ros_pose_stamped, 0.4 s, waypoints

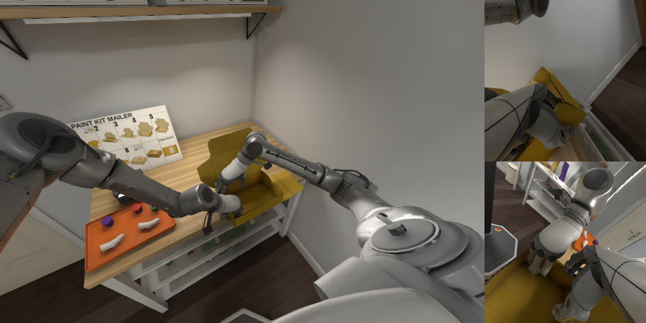R 545 -196 885, 6 -1 -100, -10 100 -1, 64, tips 12 11 134, 25 90 136, 7 91 135, -11 91 131. L 476 -153 825, 21 2 -98, 6 100 4, 3, tips 17 -39 132, 24 -60 135, 7 -58 135, -11 -56 132. Base. Camera 125 -37 1459, 67 -32 -67, -43 -90 0
right_pose: {position: {x: 0.5453, y: -0.1956, z: 0.8854}, orientation: {x: -0.048, y: 0.998, z: -0.004, w: 0.030}}
right_gripper: {position: 0.0637}
right_thumb: {thumb_x: 0.0121, thumb_y: 0.0109, thumb_z: 0.1340}
right_index: {index_x: 0.0246, index_y: 0.0905, index_z: 0.1359}
right_middle: {middle_x: 0.0069, middle_y: 0.0912, middle_z: 0.1350}
right_ring: {ring_x: -0.0113, ring_y: 0.0911, ring_z: 0.1311}
left_pose: {position: {x: 0.4759, y: -0.1530, z: 0.8252}, orientation: {x: 0.031, y: 0.994, z: 0.014, w: 0.104}}
left_gripper: {position: 0.0035}
left_thumb: {thumb_x: 0.0169, thumb_y: -0.0392, thumb_z: 0.1323}
left_index: {index_x: 0.0236, index_y: -0.0600, index_z: 0.1346}
left_middle: {middle_x: 0.0072, middle_y: -0.0578, middle_z: 0.1346}
left_ring: {ring_x: -0.0115, ring_y: -0.0562, ring_z: 0.1322}
base: {forward: 0.0000, left: 0.0000, turn_left: 0.000}

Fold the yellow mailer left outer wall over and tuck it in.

right_pose: {position: {x: 0.5447, y: -0.1952, z: 0.9000}, orientation: {x: -0.047, y: 0.998, z: -0.043, w: 0.019}}
right_gripper: {position: 0.0966}
right_thumb: {thumb_x: 0.0094, thumb_y: -0.0029, thumb_z: 0.1340}
right_index: {index_x: 0.0253, index_y: 0.1143, index_z: 0.1338}
right_middle: {middle_x: 0.0051, middle_y: 0.1114, middle_z: 0.1382}
right_ring: {ring_x: -0.0114, ring_y: 0.1056, ring_z: 0.1312}
left_pose: {position: {x: 0.4756, y: -0.1538, z: 0.8243}, orientation: {x: 0.031, y: 0.994, z: 0.012, w: 0.102}}
left_gripper: {position: 0.0000}
left_thumb: {thumb_x: 0.0088, thumb_y: -0.0682, thumb_z: 0.1183}
left_index: {index_x: 0.0218, index_y: -0.0438, index_z: 0.1275}
left_middle: {middle_x: 0.0050, middle_y: -0.0443, middle_z: 0.1261}
left_ring: {ring_x: -0.0111, ring_y: -0.0539, ring_z: 0.1311}
base: {forward: -0.0006, left: -0.0001, turn_left: -0.001}
